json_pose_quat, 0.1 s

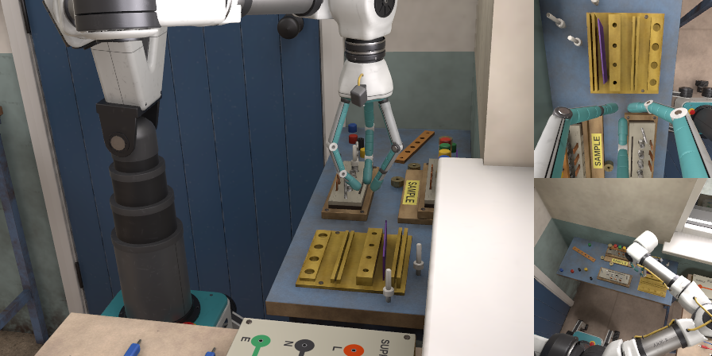R 536 -261 94, 0 0 -100, -87 49 0, 17, tips 0 -15 200, 13 7 199, -13 7 199. Base. Camera 668 -1287 569, -25 88 -41, 97 25 -7
{"arm": {"position": [0.536, -0.261, 0.094], "rotation": [0.002, 0.505, -0.863, 0.000], "gripper": 0.017, "thumb": [0.000, -0.015, 0.200], "index": [0.013, 0.007, 0.199], "middle": [-0.013, 0.007, 0.199]}, "base": [0.000, 0.000, 0.000]}

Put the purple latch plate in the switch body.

{"arm": {"position": [0.561, -0.322, 0.089], "rotation": [-0.001, 0.364, -0.931, 0.004], "index": [0.013, 0.007, 0.200]}}
